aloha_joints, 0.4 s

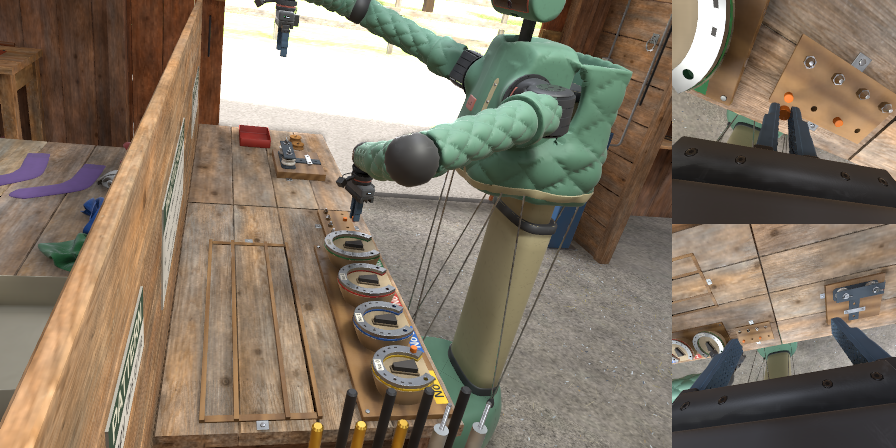R joints 111 51 -95 104 -75 98 -127, 755 -271 1369, 0 0 -100, 0 -100 0, 110. L joints 83 33 -114 128 -113 72 -66, 503 36 928, 0 0 -100, 24 -97 0, 13. Torso joints 826. Base. Camera 977 1530 1664, -24 -86 -44, -97 19 15
[1.454, 0.579, -1.988, 2.236, -1.974, 1.261, -1.151, 0.11, 1.938, 0.890, -1.654, 1.807, -1.306, 1.711, -2.216, 1.00, 0.826, 0.000, 0.000, 0.000]

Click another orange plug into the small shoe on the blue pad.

[1.543, 0.845, -2.040, 2.334, -1.947, 1.239, -1.335, 0.00, 1.937, 0.892, -1.654, 1.804, -1.306, 1.711, -2.220, 1.00, 0.825, 0.000, 0.000, 0.000]
